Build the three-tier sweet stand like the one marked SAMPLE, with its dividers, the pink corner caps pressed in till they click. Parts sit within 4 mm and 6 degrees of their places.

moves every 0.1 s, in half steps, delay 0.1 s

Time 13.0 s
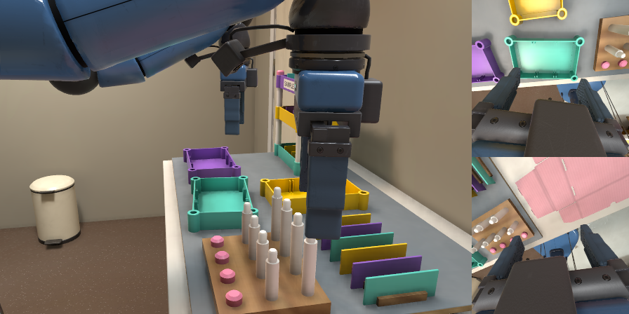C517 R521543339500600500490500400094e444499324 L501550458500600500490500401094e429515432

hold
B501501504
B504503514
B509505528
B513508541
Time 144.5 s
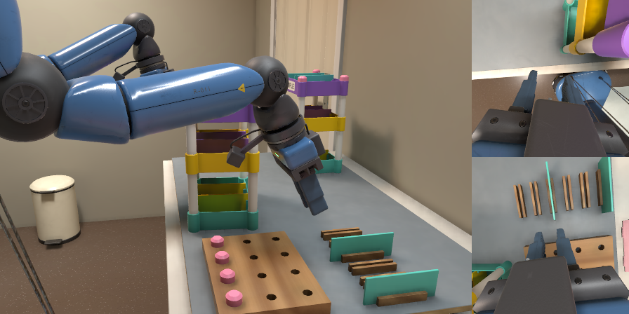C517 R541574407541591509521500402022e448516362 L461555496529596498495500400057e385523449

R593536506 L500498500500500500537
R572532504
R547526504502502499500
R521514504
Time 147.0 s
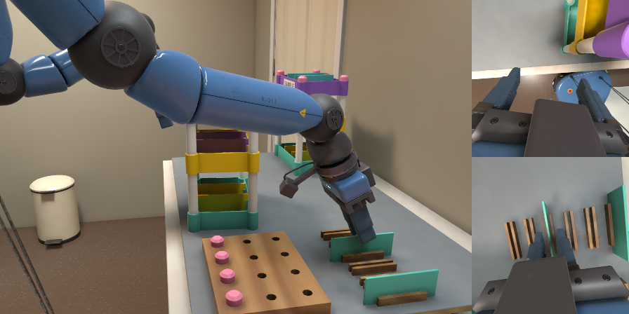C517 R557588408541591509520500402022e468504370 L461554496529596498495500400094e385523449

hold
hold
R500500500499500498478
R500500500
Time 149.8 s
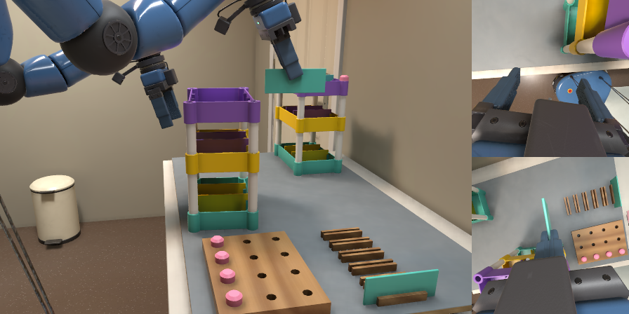C517 R525519447542591504512499401003e454501391 L461555496529596498495500400094e385523449

R418476564500502500500
R416484561
R413494558501502502500
R414510552501504502500
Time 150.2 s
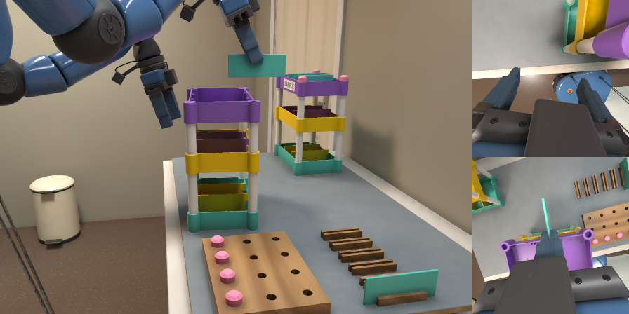C517 R505514463542591504510500400003e447499399 L461555496529596498495500400094e385523449

R421524545
R448536528
R474538513
R491524502
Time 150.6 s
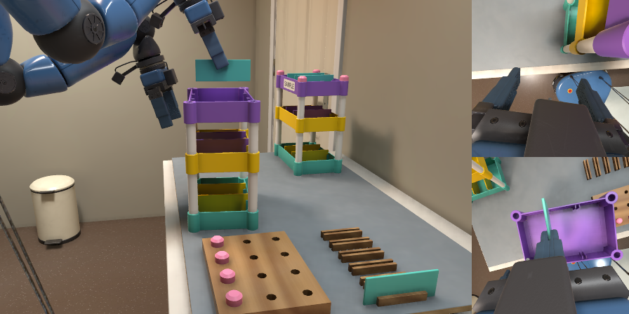C517 R492521470542591503508500400003e440501400 L461554496529596498495500400094e385523449

R499508498
hold
hold
R498500501
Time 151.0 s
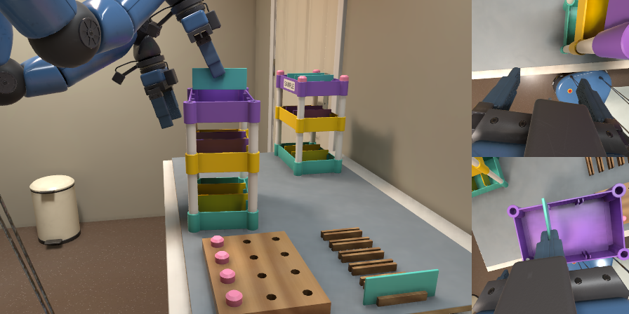C517 R492522469542591503508500400003e440501400 L461555496529596498495500400094e385523449

R498502501
R498508501
R499514498
R499510498
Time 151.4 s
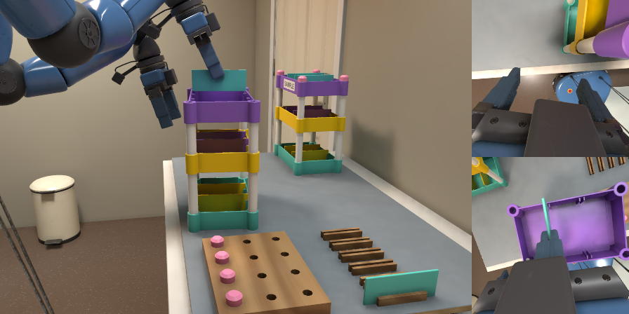C517 R492524470542591503508500400003e440502399 L461555496529596498495500400094e385523449

hold
hold
R500514500
R500528500
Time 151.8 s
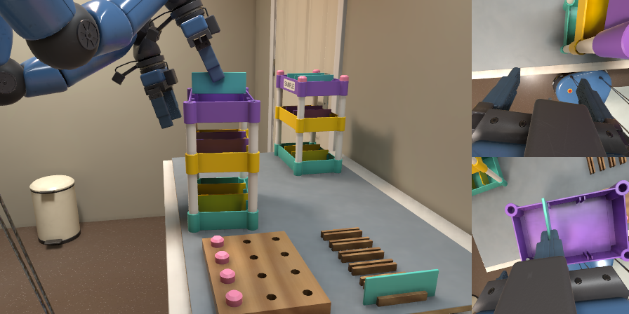C517 R492526470542591503509500400003e440502399 L461554496529596498495500400094e385523449

R500530500
R500524500
R499516498
R499510498
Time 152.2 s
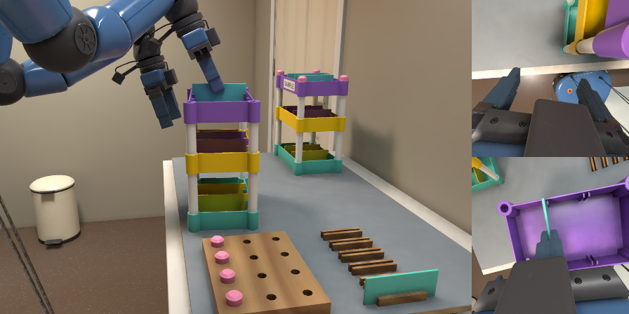C517 R492531469542591503508500400003e439503397 L461555496529596498495500400094e385523449

R500504500
R500502500500500500519
hold
hold
hold
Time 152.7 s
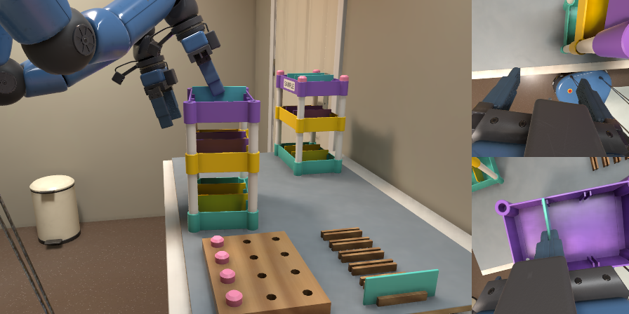C517 R492532470542591503509500400003e439503397 L461555496529596498495500400094e385523449

hold
hold
hold
hold
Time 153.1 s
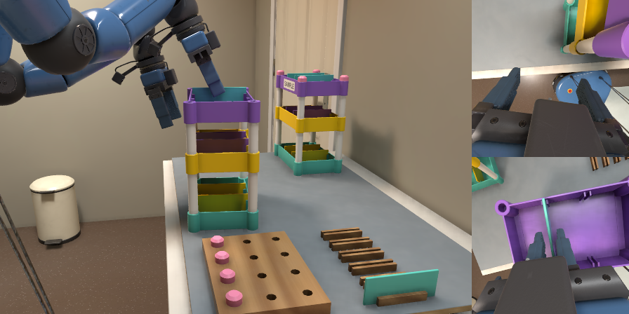C517 R492532470542591503509500400022e439503397 L461555496529596498495500400094e385523449

hold
R500478500
R502454499
R508446494
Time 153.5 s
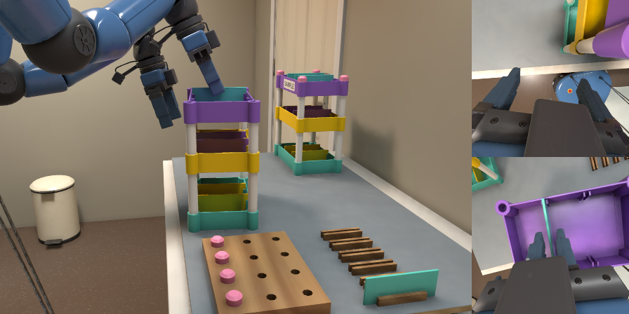C517 R492529470542591504509500400022e439502398 L461555496529596498495500400094e385523449

R519454485
R543474464
R565492444
R576510432500498500500
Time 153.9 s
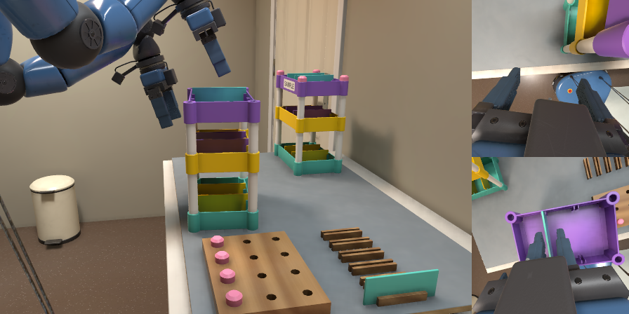C517 R499521464542591504508500400022e444503396 L461555496529596498495500400094e385523449

R577520427
R573526425499498498500
R572528426499496498500
R569532426
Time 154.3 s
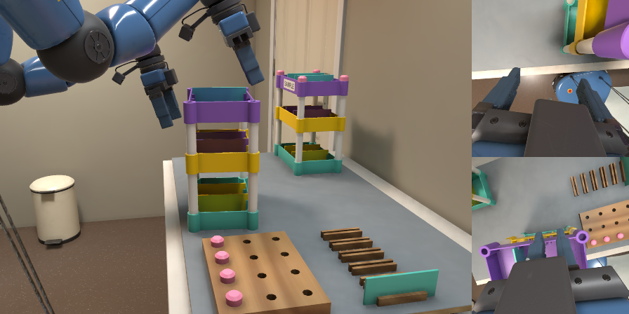C517 R518527446542591504511500401022e449507386 L461554496529596498495500400094e385523449

R566534425500498500500
R565536421500498500500
R563538422502496499500
R561540422
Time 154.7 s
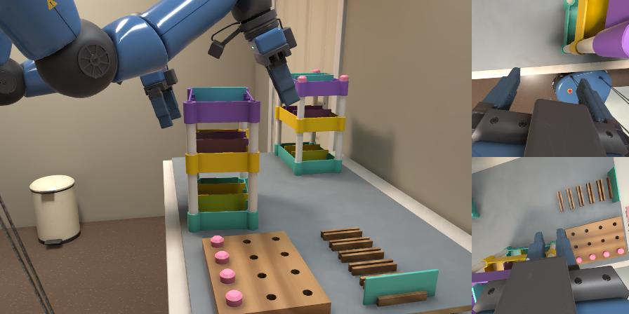C517 R530534431542591505513500401022e452510376 L461555496529596498495500400094e385523449

R559542420500498500500
R557542420500496500500
R554544420
R552548421499498498500
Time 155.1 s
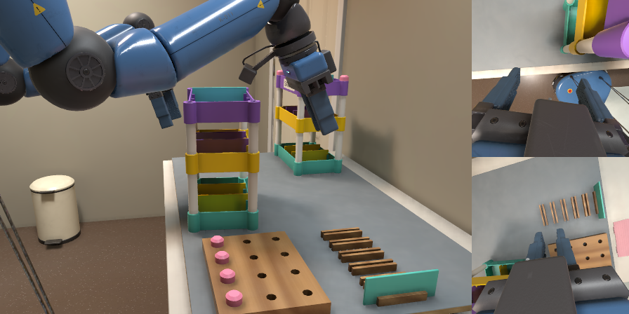C517 R543543413541591507516500401022e455512367 L461554496529596498495500400094e385523449

R549552420499498498500
R548554422500498500500
R543558423500498500500
R540564425502498499500
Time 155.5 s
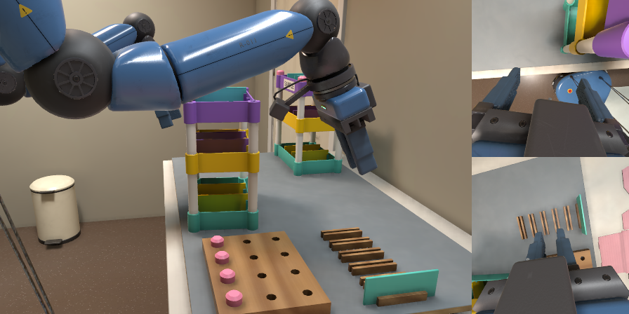C517 R556557394541591507517500402022e458512360 L461554496529596498495500400094e385523449

R537570430502498499500
R529578439499498498500
R522582450499498498500
R512570470
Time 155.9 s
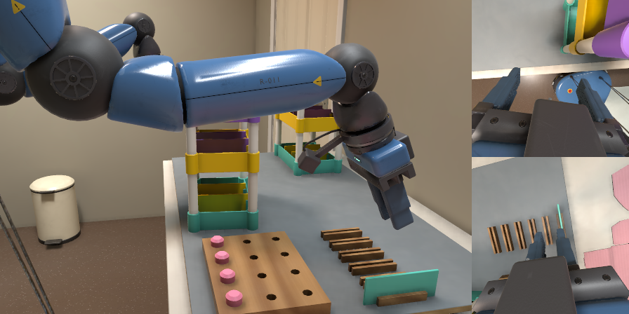C517 R562572381541591508519500402022e461511356 L461554496529596498495500400094e385523449

R506550488
R500526497
hold
hold
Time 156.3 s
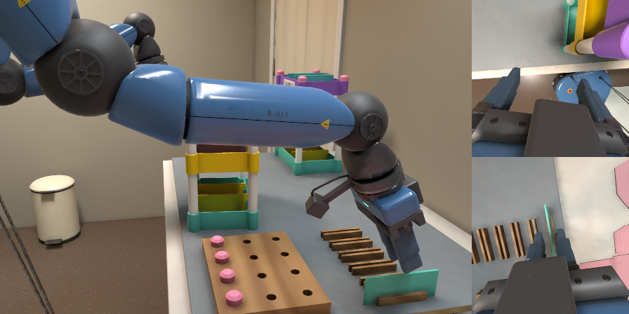C517 R563581379542591508519500402022e463510355 L461555496529596498495500400094e385523449

hold
R498520501
R498540501500498500500
R500542500
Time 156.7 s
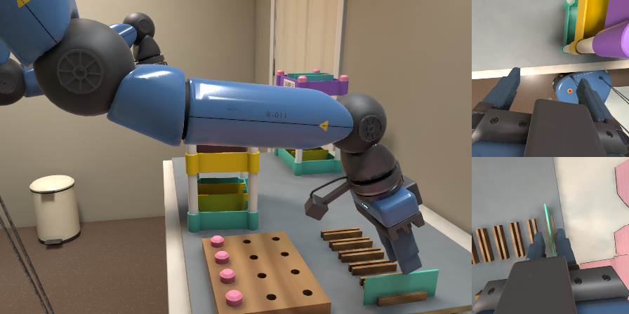C517 R563586379541591508520500402022e464509356 L461554496529596498495500400094e385523449

R500530500
R498516501
hold
hold
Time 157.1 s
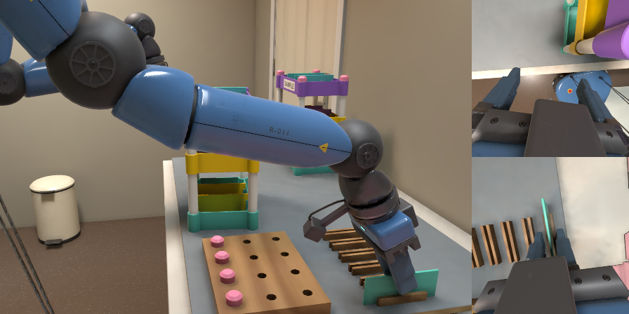C517 R563590379542591508520500402022e466508356 L461555496529596498495500400094e385523449

R500498500500500500478
hold
hold
hold
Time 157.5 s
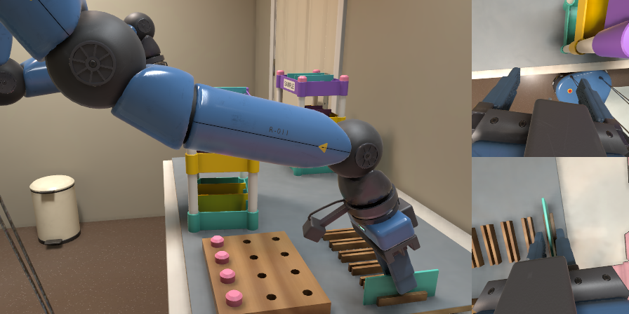C517 R563590379542591508520500402003e466508356 L461555496529596498495500400094e385523449

hold
hold
R499496498
R500478500
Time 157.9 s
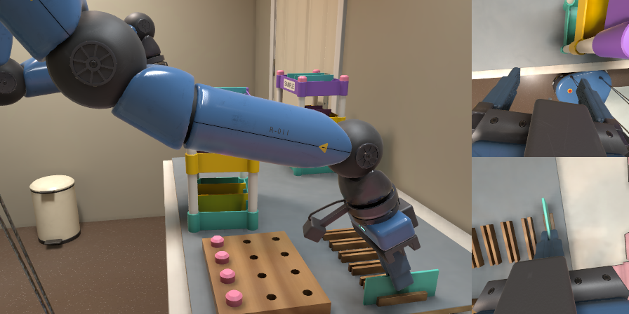C517 R563590379542591508520500402003e466508356 L461555496529596498495500400094e385523449

R500456500
R498430501
R498408504
R495398509500502503500
